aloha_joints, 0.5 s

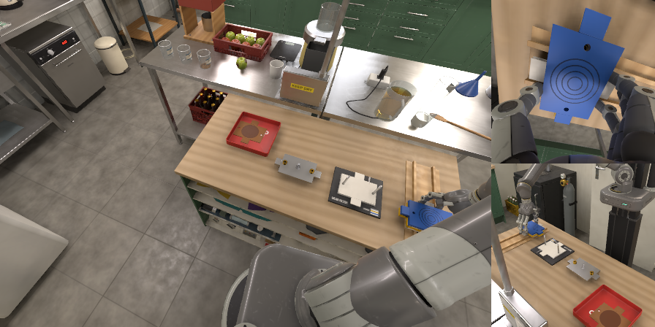R joints 50 51 3 89 -16 46 -64, 470 -452 919, 1 0 -100, 99 12 1, 139, tips 0 -67 178, 30 69 179, 0 96 176, -30 55 178. Torso joints 874. Base. Camera 8 175 1730, 53 14 -83, 26 -97 0
[0.876, 0.895, 0.057, 1.548, -0.274, 0.810, -1.123, 0.91, 0.000, -0.067, 0.178, 0.030, 0.069, 0.179, 0.000, 0.096, 0.176, -0.030, 0.055, 0.178, 0.874, 0.000, 0.000, 0.000]

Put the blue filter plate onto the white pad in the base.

[0.883, 0.875, 0.062, 1.558, -0.271, 0.817, -1.131, 0.81, 0.000, -0.039, 0.179, 0.030, 0.051, 0.181, 0.000, 0.095, 0.176, -0.030, 0.037, 0.177, 0.874, 0.000, 0.000, 0.000]
